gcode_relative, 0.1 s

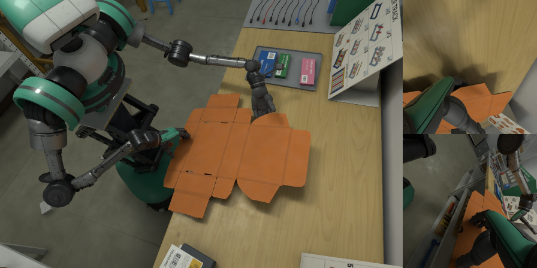R 363 -84 -7, 36 -6 -93, 16 99 0, 85, tips 15 -3 125, 21 97 126, 4 97 125, -12 97 121, -28 98 106. L 726 75 92, 49 -87 4, -6 1 100, 96, tips 15 12 123, 21 -105 124, 4 -106 125, -13 -107 121, -28 -105 102. Base. Camera 744 -468 889, -29 44 -85, 94 31 -15

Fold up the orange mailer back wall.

T1 G91 G1 X0.0 Y0.0 Z0.0 A0.0 B0.0 C0.0 S84.4
T2 G91 G1 X-4.4 Y0.7 Z4.1 A-1.0 B-5.1 C-1.3 S96.0
